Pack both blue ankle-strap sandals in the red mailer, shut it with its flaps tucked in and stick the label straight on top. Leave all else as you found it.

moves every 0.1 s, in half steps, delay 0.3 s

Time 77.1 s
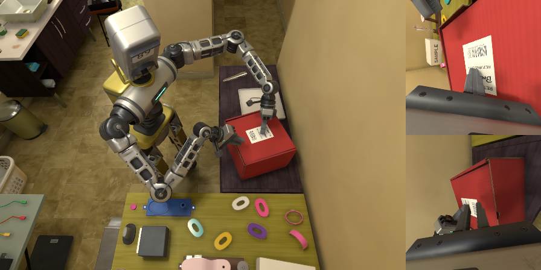C558 R534718373579561509441579482028e447716319 L561729391488576437514565575000e530668485

R493474456e484478467 L450510485e500488500
R493474456 L469520491
R493474456 L487524495
R495474456 L496518500
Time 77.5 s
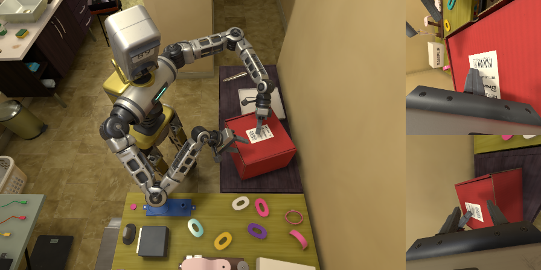C558 R532712364579561509441579482060e444713314 L553726388488576437515564575000e530666486

R496474458 L500504500
R494478464 L500486500
R495482470 L500468502
R498490484 L501450508
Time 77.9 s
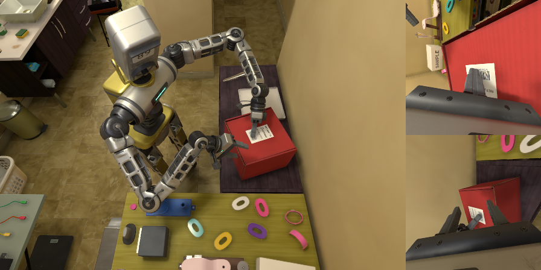C558 R531707355579561509441579482060e441709308 L549730387488576437514565575000e530666486

L499444514
R500500500 L499462510
hold
L500500500
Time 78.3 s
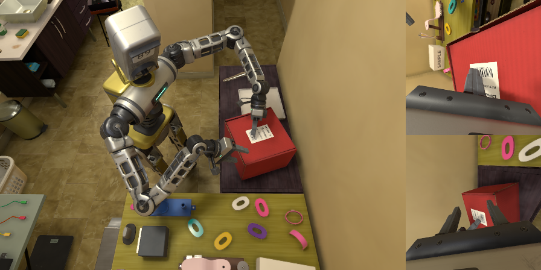C558 R530703349579561509441579482060e438706305 L549723387488576437515565575000e529664487

hold
L498498504500500500540
L496488519500500500540
L492474537500500500531
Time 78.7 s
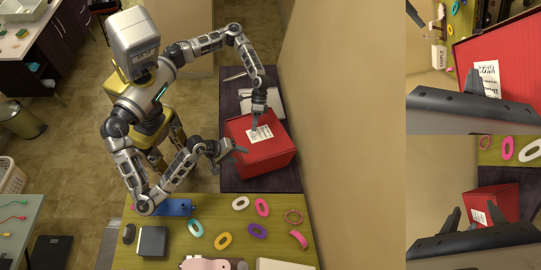C558 R530703349579561509441579482060e438706305 L548719389488576437514565575000e529662489

L486462556e472486553
L483454566e464484560
L481452570
L481452568
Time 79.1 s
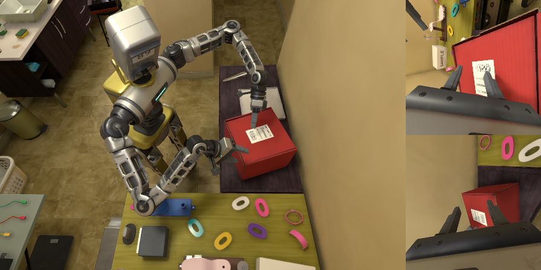C558 R530703349579561509441579482060e438706305 L547715394488576437514565575050e527661493

L484460558
L487470546
L493484525
L499494508
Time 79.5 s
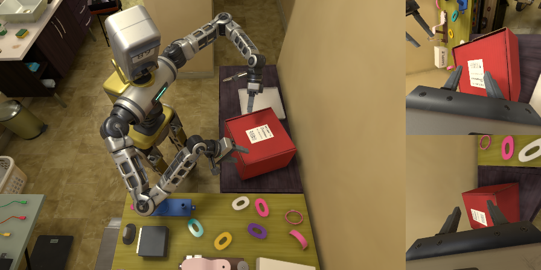C558 R530703349579561509441579482060e438706305 L544705409488576436514565575050e518659507

hold
hold
hold
hold
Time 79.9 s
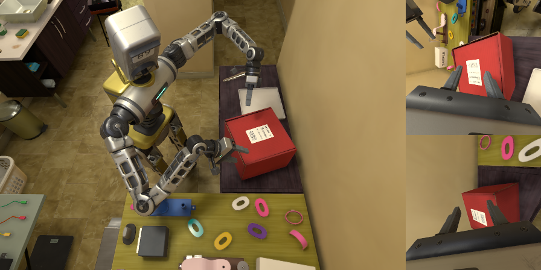C558 R530703349579561509441579482060e438706305 L542702414488576437514565575050e514660512

hold
hold
hold
hold
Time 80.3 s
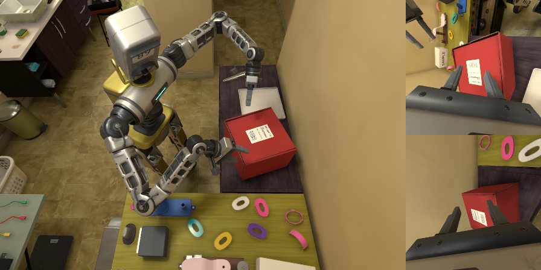C558 R530703349579561509441579482060e438706305 L542702414488576437514565575050e514660512

hold
hold
hold
hold
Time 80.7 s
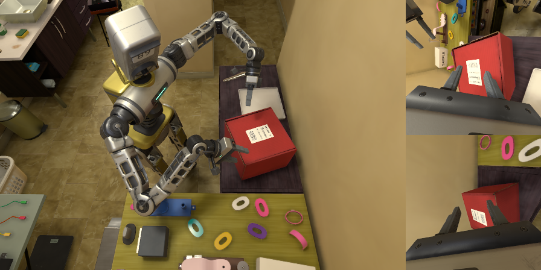C558 R530703349579561509441579482060e438706305 L542702414488576437514565575050e514660512

done
